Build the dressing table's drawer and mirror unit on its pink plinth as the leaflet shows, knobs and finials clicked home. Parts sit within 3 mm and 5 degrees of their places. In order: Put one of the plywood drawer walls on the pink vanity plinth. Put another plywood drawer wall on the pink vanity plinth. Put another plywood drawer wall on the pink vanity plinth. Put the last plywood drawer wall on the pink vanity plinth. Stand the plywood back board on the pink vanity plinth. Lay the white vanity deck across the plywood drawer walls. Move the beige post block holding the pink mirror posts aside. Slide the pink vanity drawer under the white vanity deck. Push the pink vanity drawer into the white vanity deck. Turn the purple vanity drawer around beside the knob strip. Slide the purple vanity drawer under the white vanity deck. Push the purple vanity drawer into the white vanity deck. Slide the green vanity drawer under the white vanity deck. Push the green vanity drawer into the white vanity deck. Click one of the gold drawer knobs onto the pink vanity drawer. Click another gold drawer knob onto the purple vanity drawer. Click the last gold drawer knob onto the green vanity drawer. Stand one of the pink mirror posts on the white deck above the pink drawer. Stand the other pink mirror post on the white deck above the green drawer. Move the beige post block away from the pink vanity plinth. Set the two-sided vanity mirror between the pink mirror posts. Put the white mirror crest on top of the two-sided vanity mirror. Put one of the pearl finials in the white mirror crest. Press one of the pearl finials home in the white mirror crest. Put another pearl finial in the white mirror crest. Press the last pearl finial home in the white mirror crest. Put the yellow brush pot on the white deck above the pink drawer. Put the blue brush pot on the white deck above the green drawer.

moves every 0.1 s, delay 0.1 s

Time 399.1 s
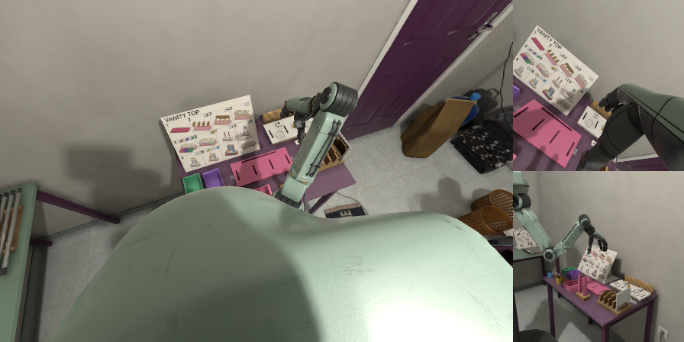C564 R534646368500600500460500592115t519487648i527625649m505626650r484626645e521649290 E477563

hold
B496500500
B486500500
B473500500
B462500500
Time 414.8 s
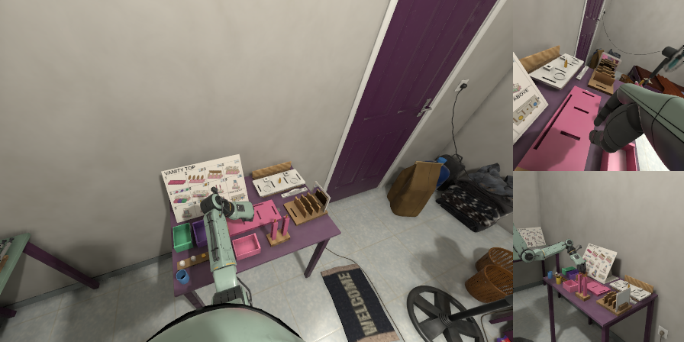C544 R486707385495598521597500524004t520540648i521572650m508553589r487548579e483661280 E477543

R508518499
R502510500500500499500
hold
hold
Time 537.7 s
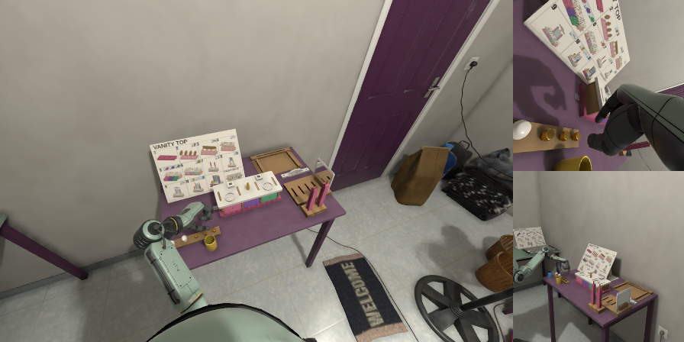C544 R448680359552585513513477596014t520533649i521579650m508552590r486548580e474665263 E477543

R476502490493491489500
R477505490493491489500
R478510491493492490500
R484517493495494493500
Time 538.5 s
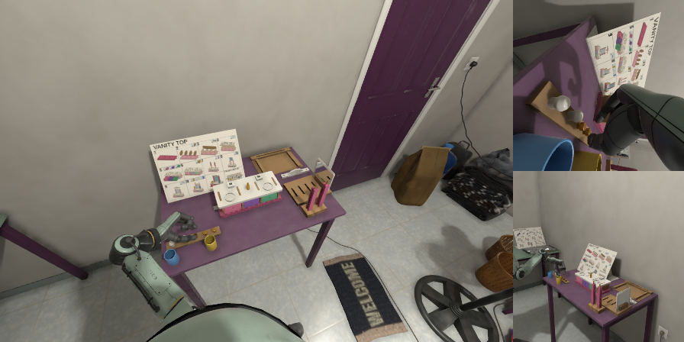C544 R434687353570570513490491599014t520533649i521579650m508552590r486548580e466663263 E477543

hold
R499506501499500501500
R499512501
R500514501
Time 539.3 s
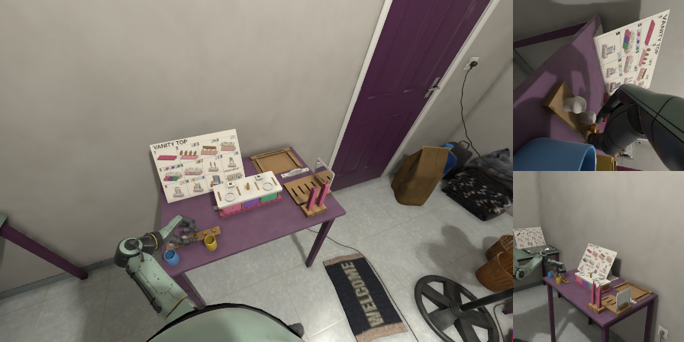C544 R433694353570571512491492599011t520535649i521577650m508552590r486548580e466663263 E477543

Rt501505500i501494500
Rt500505500i500494500
Rt500502499i500497499m500500499
R500499500t501506498i501494498m500500497r500500498
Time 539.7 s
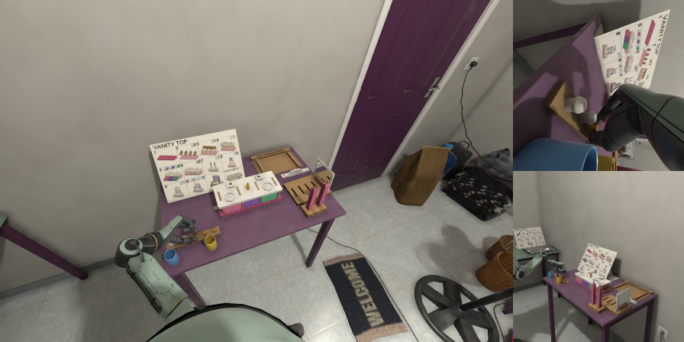C544 R433694353569571513491492599004t519539649i521572651m508552590r486548580e466663263 E477543

R500492500t501510496i502490496m500499496r500500496
R501483500m500500496
R504476502503501503500t501511497i502490497m500500496r500500496
R507475504505503506500i501490497m500500496r500500497
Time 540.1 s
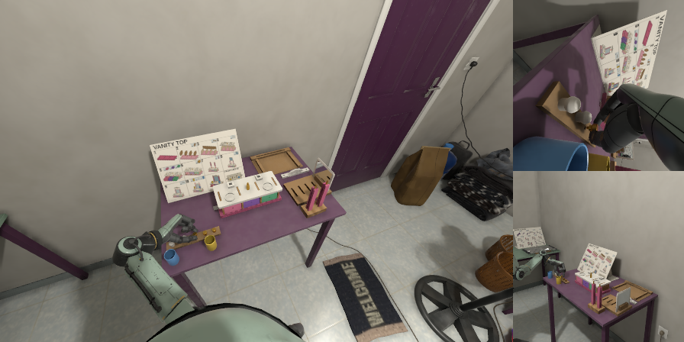C544 R433691353569571513491492599003t519539648i522570650m508552586r486548576e466663263 E477543

R512483505508506509500m500500496r500500497
R515493506510507511500m500500496r500501497
R516499507511507511500
R516501507511508511500m500500496r500501497
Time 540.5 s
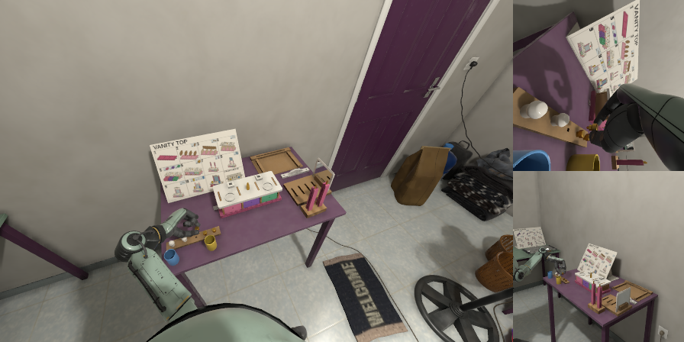C544 R438684356560578516500480598003t519539648i521571650m508552581r486549572e470665262 E477543

R516501507511508512500
R516501507511508512500m500501497r500501497
R516501507511507511500
R516502506511507511500
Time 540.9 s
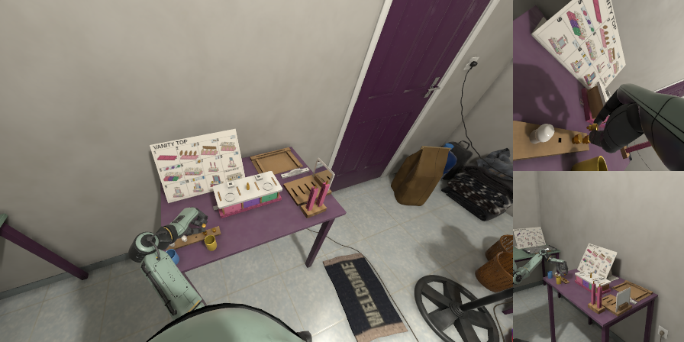C544 R444684359547585523517465592003t519539648i521571650m508553577r486550569e476667259 E477543

R517502506511508512500m500501499r500501499
R516501506511508512500
R516502506511507511500
R516502506511507511500
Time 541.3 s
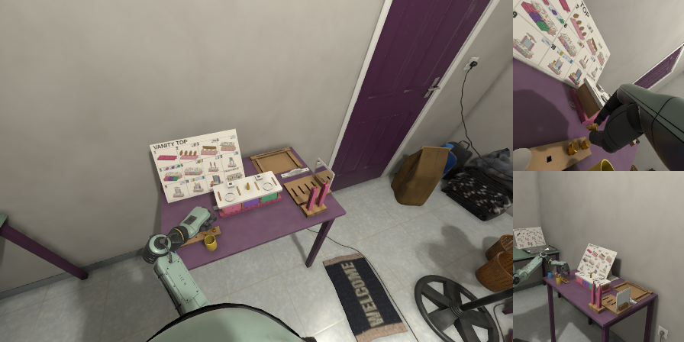C544 R451685362535588533535456583004t519539648i521571650m508554576r486551567e481668255 E477543

R516502506511508512500
R516502506511508512500
R516503507511507512500
R516503506511507512500
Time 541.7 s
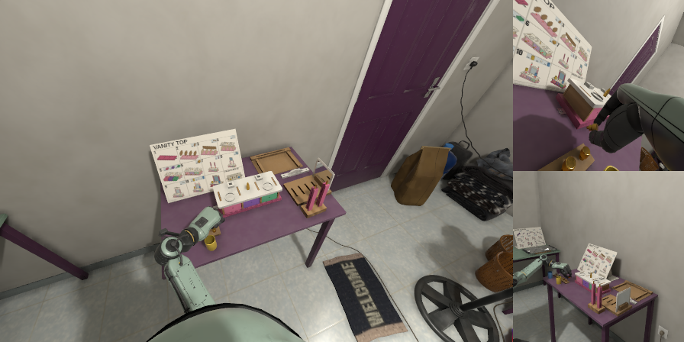C544 R457686366523587544552451570004t519539648i521571650m508554575r486551567e486669252 E477543

R516502506511508511500
R515503506511508511500
R515503506511508512500
R515502506512508512500
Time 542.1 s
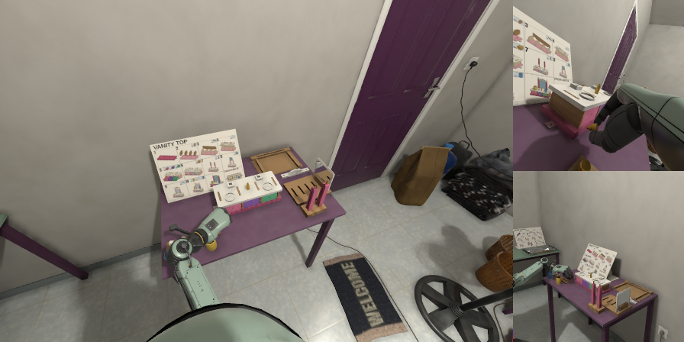C544 R464687369513582556569452554004t519539648i521571650m508554575r486551567e489670249 E477543

R516503506511508512500
R515504506511507511500
R514503506511507511500
R513503506510507511500
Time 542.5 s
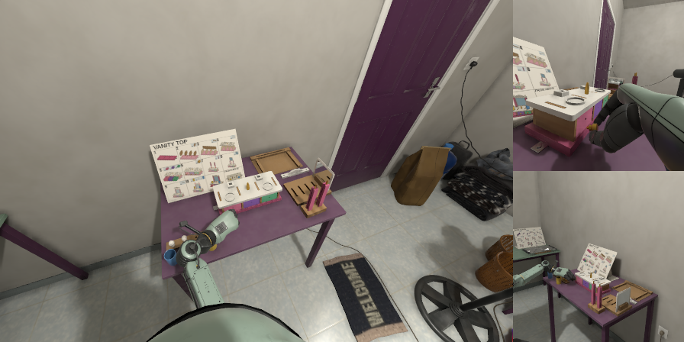C544 R471688372506572569583458538004t519539648i521571650m508554575r486551567e491670247 E477543

R511503504507506508500
R508501503505504505500
R504500502503502503500
hold
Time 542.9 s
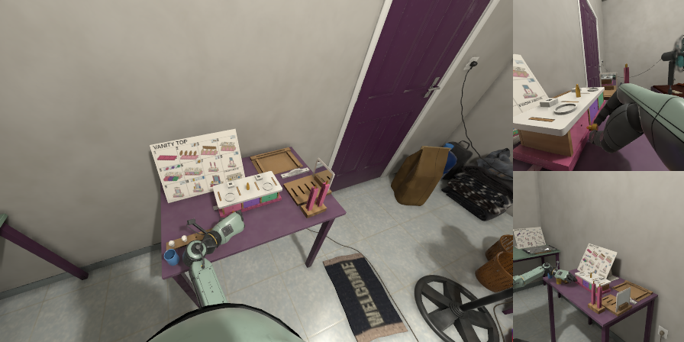C544 R475689375503564576590466526004t519539648i521571650m508554575r486551567e491670247 E477543

hold
R498501502501502500500
R497502504502504500500
R496501506
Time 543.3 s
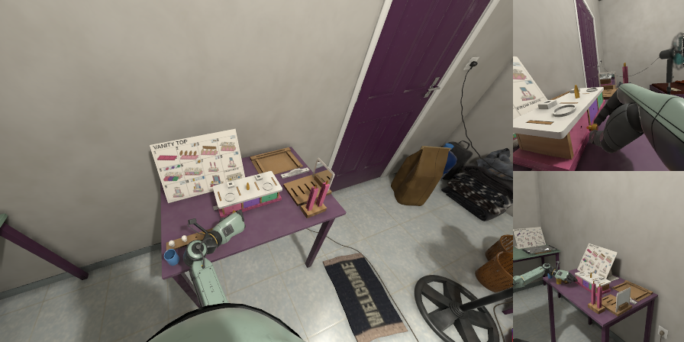C544 R475689376504563577591466523004t519539648i521571650m508554575r486551567e491670248 E477543

R497501506500501500500
R498500506
R499500505
R498500505
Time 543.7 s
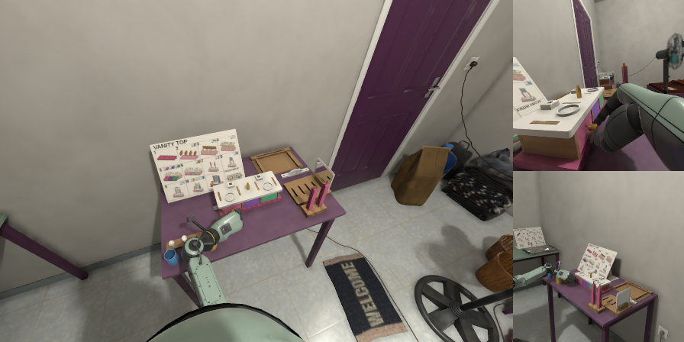C544 R474689378506562578592466521004t519539648i521571650m508554575r486551567e489669251 E477543

R498499505
R497499506
R498500505
R499500503
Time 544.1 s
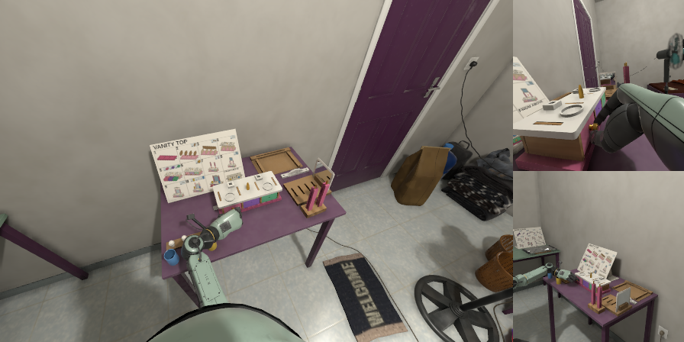C544 R473689380506562578592466521004t519540648i521571650m508554575r486551567e488669253 E477543

hold
hold
hold
R500501498
R501501495
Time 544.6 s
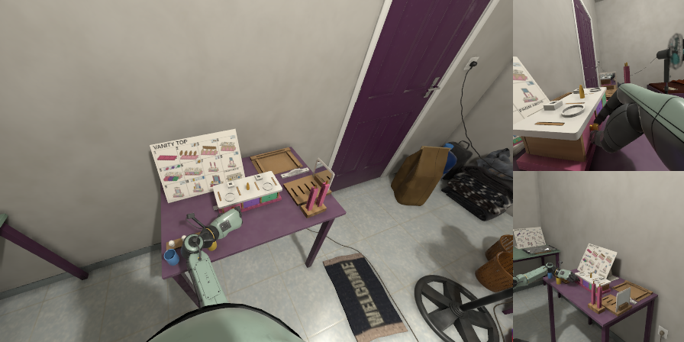C544 R473689381506562578592466521003t518540648i521571650m508554575r486551567e487669254 E477543

R501500495
hold
hold
R500500500
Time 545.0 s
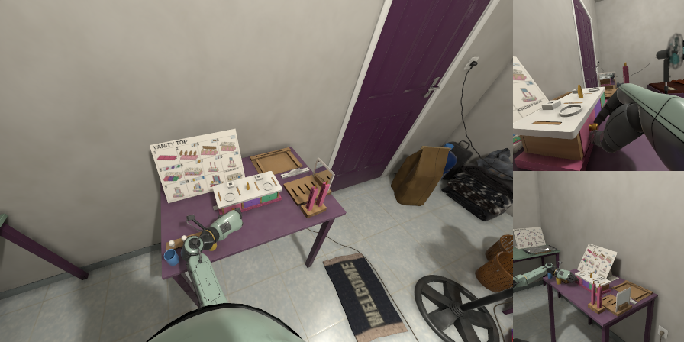C544 R474689379506562578592466521004t519540648i521571650m508554575r486551567e488669252 E477543

hold
R499500502
R498500504t502508499i501492498
Rt501502499i501497499
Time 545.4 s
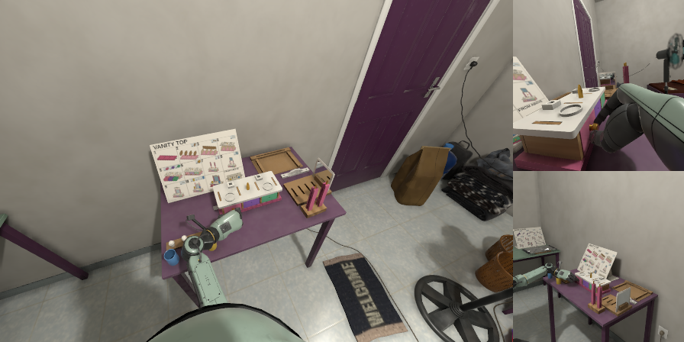C544 R474689379506562578592466521004t519540648i521571650m508554575r486551567e488669252 E477543

Rt500499500i500500499
Ri500501500
Rt500499500
Rt500499500
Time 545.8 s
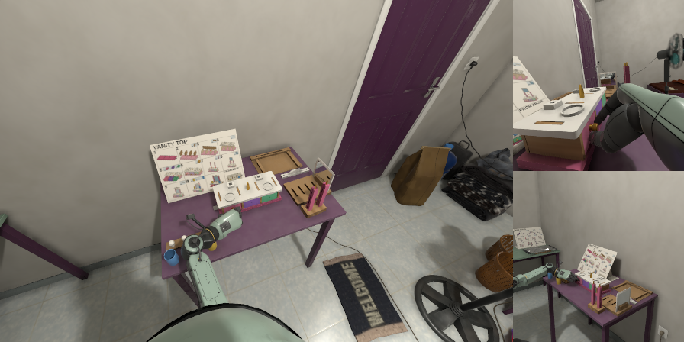C544 R473689380506562578592466521006t518538648i521573650m508554575r486551567e488669253 E477543

Rt500497500i499502500
Rt501494500i499508499m500498503r500499504
Rm500499505r500497507
Ri499505500m500499509r500497508
R501499499t501499500i500500501m500500508r500499507
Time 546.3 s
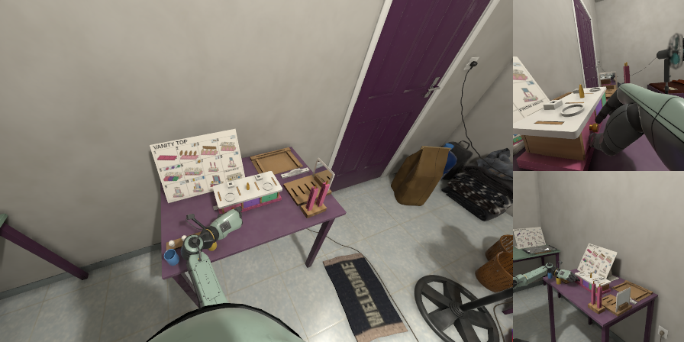C544 R473689380506562578592466521013t519534648i520579650m508553578r486550571e488669253 E477543

R503496493i500498500m500500504r500500505
R504493486499499499500m500500503
R499493487496497495500m500500503r500500502
R493495492492495492500
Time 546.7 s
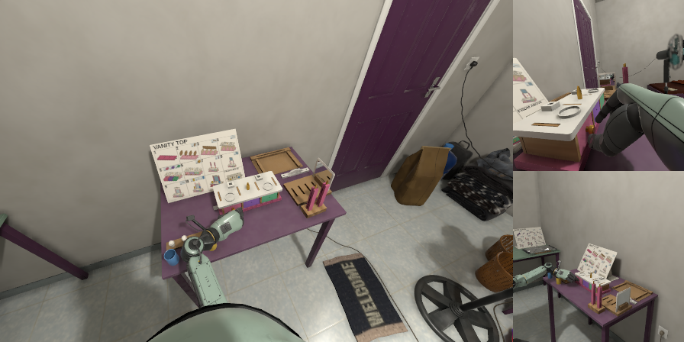C544 R474688377505563578591466522014t519532648i520579650m508552586r486548579e489670250 E477543

R490496496490493490500m500500503
R489497496489493488500
R489497494489493488500
R488496494489492488500
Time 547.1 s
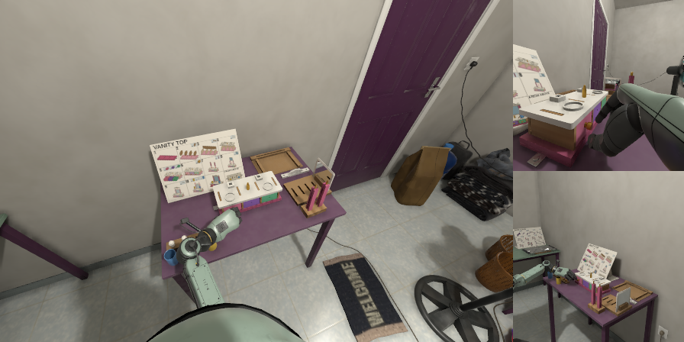C544 R471686373509572568583456535014t519532648i520579650m508552589r486548580e489670249 E477543

R488496495489492488500
R488497495489492489500
R488498495489492489500
R488497495489493488500
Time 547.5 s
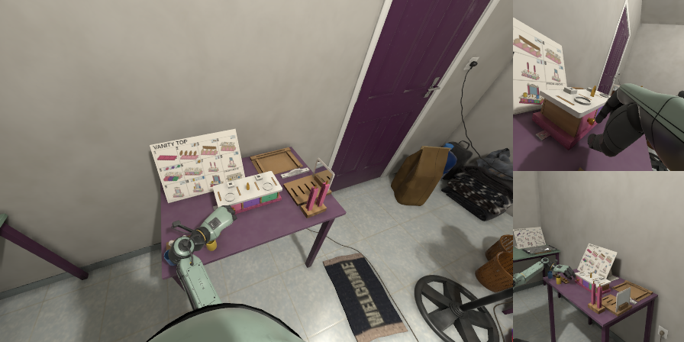C544 R466685371516581557569450553014t519532648i520579650m508552590r486548580e488670250 E477543

R488496494489493488500
R488497495489492489500
R488498495489492489500
R488498494489492488500
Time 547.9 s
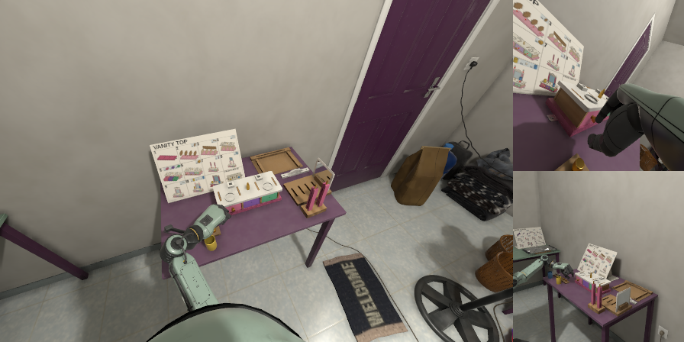C544 R461684368525586545552449568014t519532648i520579650m508552590r486548580e486669252 E477543

R489497494489493488500
R488497495489493489500
R488498495488493489500
R488498495489492488500
